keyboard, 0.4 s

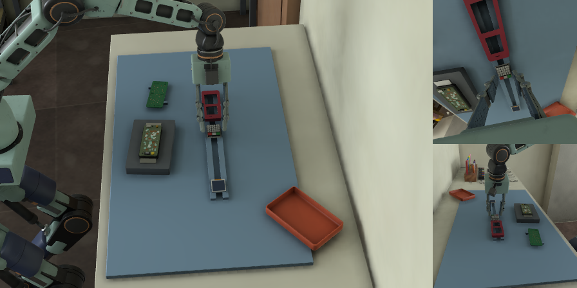R -35 1263 1377, 2 96 -27, 100 0 7, 41. Camera 1319, -2 70 72, 100 2 0

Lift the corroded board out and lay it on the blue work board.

> a42 r27 s15 i2 e2 z13
